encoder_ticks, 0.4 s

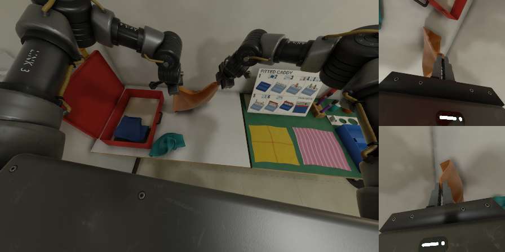R joints 97 11 -108 79 -52 -15 47, 701 -49 1107, 53 19 -83, -78 -28 -56, 6. L joints 106 17 -118 104 -70 -24 103, 616 179 1107, 54 14 -83, 79 25 55, 4. Torso joints 882. Base. Head 10 58. Camera 119 12 1563, 52 9 -85, 17 -98 0
3153,2173,819,2943,1452,1873,2582,6,3249,2242,706,3235,1249,1770,3225,4,882,0,0,2048,2162,2709

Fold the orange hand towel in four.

3150,2172,817,2939,1456,1872,2579,8,3245,2241,704,3232,1252,1765,3225,2,920,0,0,2048,2162,2708
